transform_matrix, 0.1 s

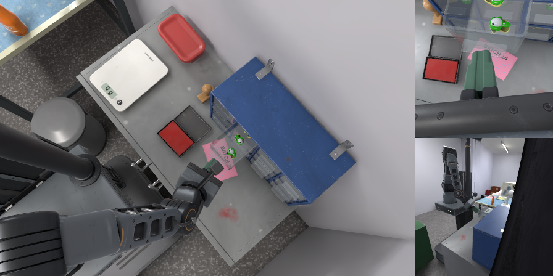R 160 433 34, -24 75 -61, 95 30 -1, 0. Camera 241 346 903, -16 14 -98, 64 76 0
matrix: -0.182 0.953 -0.244 0.160 0.586 0.304 0.751 0.433 0.790 -0.006 -0.613 0.034; gripper: 0.000

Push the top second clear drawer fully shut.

matrix: -0.177 0.954 -0.243 0.159 0.574 0.301 0.762 0.466 0.800 -0.005 -0.601 0.034
